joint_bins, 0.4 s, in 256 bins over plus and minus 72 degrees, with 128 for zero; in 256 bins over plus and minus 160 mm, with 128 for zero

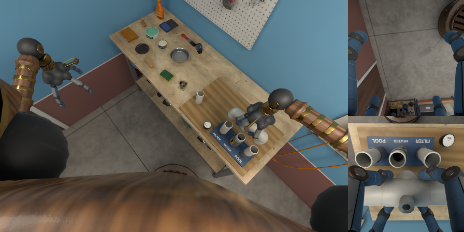R joints 79 63 -120 120 51 -80 45, 474 -321 256, 1 0 -100, 99 11 1, 78, tips 0 -49 178, 49 -1 178, -2 49 178, -50 1 178. L joints -80 -44 99 98 45 -102 79, 467 666 308, 0 0 -100, 0 -100 0, 195, tips 0 110 179, 110 0 179, 0 -110 179, -110 0 179. Torso joints 773. Base. Camera 93 13 1093, 38 8 -92, 20 -98 0

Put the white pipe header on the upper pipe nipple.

135 128 119 138 121 127 133 82 128 128 128 128 128 128 129 128 128 128 127 128 128 128 128 128 128 128 128 255 128 128 128 128 128 128 128 128 128 128 128 128 128 128 128 128
